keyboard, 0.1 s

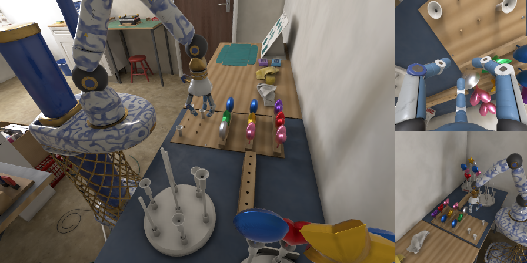R -10 451 664, 3 100 0, 96 -3 28, 46, tips 0 -31 147, 27 15 147, -27 15 147. Base. Camera 600, -4 64 77, 100 7 0

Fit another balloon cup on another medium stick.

> f9 w22
